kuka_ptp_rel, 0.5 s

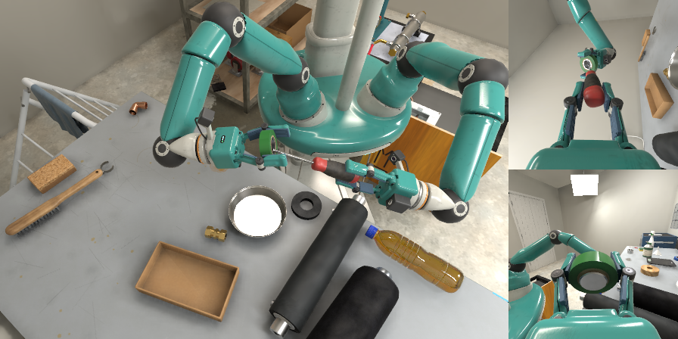R joints 40 22 91 75 109 58, 457 -320 320, 28 93 23, 96 -29 -1, 58. L joints -19 59 73 87 88 -41, 497 -187 252, -32 -91 27, 0 -28 -96, 30. Torso joints 438. Camera 846 -436 814, -57 9 -82, 16 99 0

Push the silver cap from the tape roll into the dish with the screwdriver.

R: PTP_REL {A1 1.79, A2 4.57, A3 1.95, A4 -6.32, A5 -2.77, A6 -8.14}
R: GRIP(48.1)
L: PTP_REL {A1 1.05, A2 -2.60, A3 -0.58, A4 -10.96, A5 -5.58, A6 4.66}
L: GRIP(0.4)
